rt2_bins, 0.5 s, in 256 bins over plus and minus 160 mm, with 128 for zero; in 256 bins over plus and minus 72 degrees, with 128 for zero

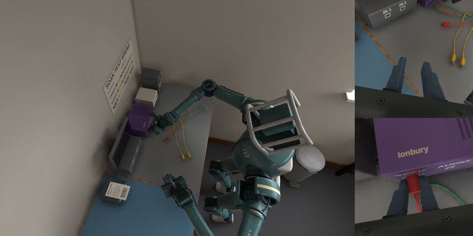R 649 -127 50, 57 0 -82, 1 -100 0, 19. L 457 203 190, 47 -55 -69, -76 -65 0, 26. Base. Camera 373 539 1271, 9 -54 -84, -98 -21 4

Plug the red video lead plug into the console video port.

0 128 128 128 128 128 128 181 128 128 128 128 128 128 194 128 128 128
